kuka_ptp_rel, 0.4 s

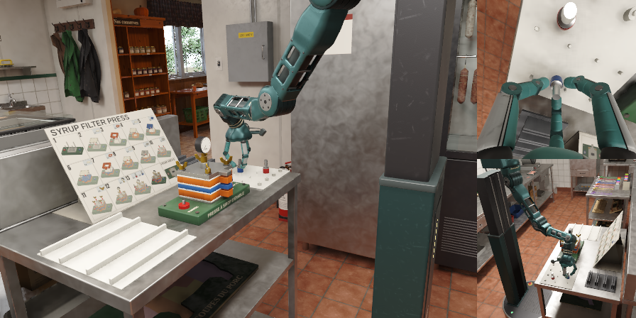R joints 19 31 59 -39 -80 -102, 516 -223 34, 0 0 -100, 6 100 0, 29, tips 0 -23 152, 20 12 152, -20 11 152. Torso joints 830. Base. Camera -231 902 435, 53 -80 -27, -84 -54 -4

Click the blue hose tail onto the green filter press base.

PTP_REL {A1 0.01, A2 0.07, A3 -0.41, A4 -0.04, A5 0.27, A6 0.22}
GRIP(19.4)
SET_thumb({thumb_x 0.0, thumb_y 6.0, thumb_z 0.0})
SET_index({index_x -4.5, index_y -1.8, index_z -0.1})
SET_middle({middle_x 4.5, middle_y -1.8, middle_z -0.1})
